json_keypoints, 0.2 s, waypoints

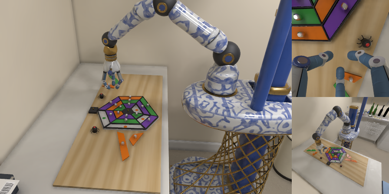R 586 -115 72, -2 0 -100, 92 -40 -1, 33, tips 0 -25 147, 21 12 147, -22 12 147. Base. Camera 348 993 675, 5 -86 -51, -100 -7 2
{"arm": {"points": [587.6, -115.2, 191.9, 561.3, -104.8, 72.3, 610.2, -126.0, 71.6], "thumb": [0.0, -24.6, 146.7], "index": [21.2, 12.2, 146.7], "middle": [-21.6, 12.3, 147.1]}, "base": [0.0, 0.0, 0.000]}

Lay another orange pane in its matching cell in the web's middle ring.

{"arm": {"points": [610.3, -168.1, 187.6, 585.0, -158.8, 67.7, 635.0, -177.9, 67.6], "thumb": [0.0, -24.1, 146.7], "index": [21.2, 12.4, 146.6], "middle": [-21.7, 12.3, 147.0]}}
